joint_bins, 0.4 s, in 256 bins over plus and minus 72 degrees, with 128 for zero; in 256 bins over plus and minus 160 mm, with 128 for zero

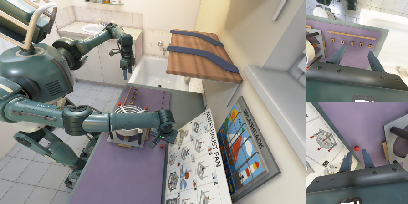R joints 93 7 -110 30 -63 77 125, 654 -120 58, 5 17 -98, -97 25 0, 32. L joints 113 57 -96 117 -73 97 -123, 386 231 188, 1 1 -100, 6 100 1, 70. Torso joints 328. Base. Camera 622 -532 675, -6 75 -66, 99 15 7

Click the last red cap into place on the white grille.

126 128 128 128 128 126 128 75 128 128 128 128 128 128 128 162 128 128 128 128
